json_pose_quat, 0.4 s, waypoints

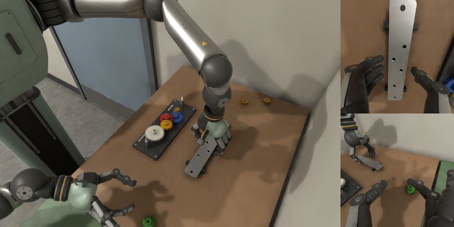R 547 -26 957, 75 54 -39, 58 -81 0, 44, tips 0 -32 145, 23 102 129, 0 30 147, -23 102 129. L 636 274 888, 0 1 -100, -100 1 0, 60, tips 0 40 145, 23 -38 147, 0 -38 147, -23 -38 147. Base. Camera 783 -139 1527, -39 53 -75, 83 55 -5
{"right": {"position": [0.547, -0.026, 0.957], "rotation": [0.170, -0.793, -0.253, -0.528], "gripper": 0.044, "thumb": [0.000, -0.032, 0.145], "index": [0.023, 0.102, 0.129], "middle": [0.000, 0.030, 0.147], "ring": [-0.023, 0.102, 0.129]}, "left": {"position": [0.636, 0.274, 0.888], "rotation": [0.001, -0.702, 0.712, 0.004], "gripper": 0.060, "thumb": [0.000, 0.040, 0.145], "index": [0.023, -0.038, 0.147], "middle": [0.000, -0.038, 0.147], "ring": [-0.023, -0.038, 0.147]}, "base": [0.000, 0.000, 0.000]}

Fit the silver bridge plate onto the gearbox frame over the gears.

{"right": {"gripper": 0.045}, "left": {"position": [0.636, 0.275, 0.875], "rotation": [0.002, -0.702, 0.712, 0.003], "gripper": 0.059, "index": [0.023, -0.038, 0.146], "middle": [0.000, -0.037, 0.147]}}
